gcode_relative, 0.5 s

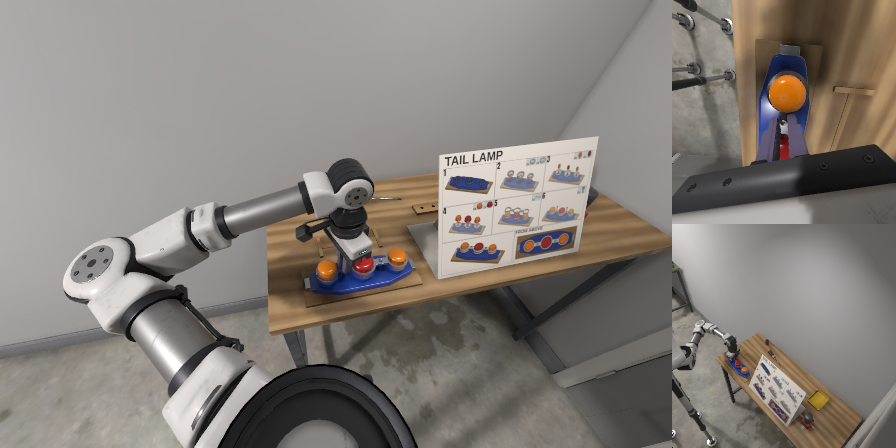R 566 -85 76, 1 1 -100, 93 36 1, 12. Base. Camera 249 -13 534, 69 -11 -71, -16 -99 0

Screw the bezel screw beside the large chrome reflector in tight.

G91 G1 X0.1 Y0.4 Z13.4 A0.0 B0.0 C12.4 S11.8
